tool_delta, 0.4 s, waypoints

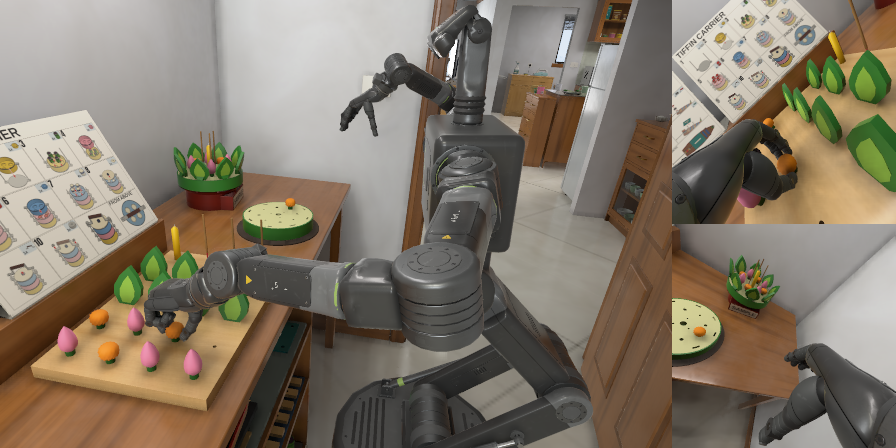R 88 263 1366, 0 100 0, -87 0 49, 96, tips 15 -12 123, 21 106 124, 4 106 125, -13 107 122, -28 104 102. L -261 487 611, -22 97 9, 90 23 -37, 23, tips 15 -27 125, 24 -65 125, 6 -65 126, -10 -40 65, -21 -39 58. Base. Camera 536, 2 40 92, 100 -5 0

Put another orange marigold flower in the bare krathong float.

L502486446500500500485t501489497i499505498m500506498r500500496l501500496 B500500500
